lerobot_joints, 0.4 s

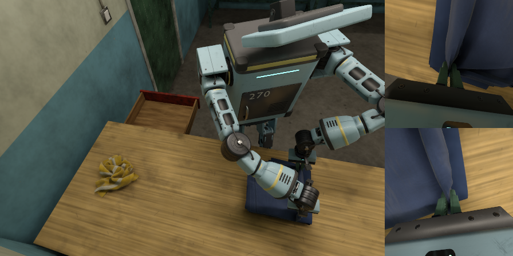R joints 81 0 -100 51 94 -64 -107, 516 32 867, -3 21 -98, 41 90 18, 8. L joints 97 20 -127 117 63 -66 82, 330 112 867, 17 11 -98, -40 -90 -17, 7. Torso joints 520. Base. Camera 736 -381 1893, -60 1 -80, 15 98 -10
{"right_j1.pos": 81.3, "right_j2.pos": 0.3, "right_j3.pos": -100.4, "right_j4.pos": 50.6, "right_j5.pos": 93.7, "right_j6.pos": -64.1, "right_j7.pos": -107.1, "right_grip.pos": 7, "left_j1.pos": 97.2, "left_j2.pos": 19.7, "left_j3.pos": -127.4, "left_j4.pos": 117.1, "left_j5.pos": 62.7, "left_j6.pos": -65.9, "left_j7.pos": 82.2, "left_grip.pos": 7, "t1.pos": 519.7, "forward.pos": 0.0, "left.pos": 0.0, "turn_left.pos": 0.0}

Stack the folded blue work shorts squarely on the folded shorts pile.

{"right_j1.pos": 80.9, "right_j2.pos": -0.8, "right_j3.pos": -100.3, "right_j4.pos": 48.5, "right_j5.pos": 93.8, "right_j6.pos": -63.9, "right_j7.pos": -108.0, "right_grip.pos": 4, "left_j1.pos": 96.3, "left_j2.pos": 20.5, "left_j3.pos": -127.1, "left_j4.pos": 116.6, "left_j5.pos": 61.9, "left_j6.pos": -66.3, "left_j7.pos": 81.4, "left_grip.pos": 4, "t1.pos": 519.6, "forward.pos": 0.0, "left.pos": 0.0, "turn_left.pos": 0.0}
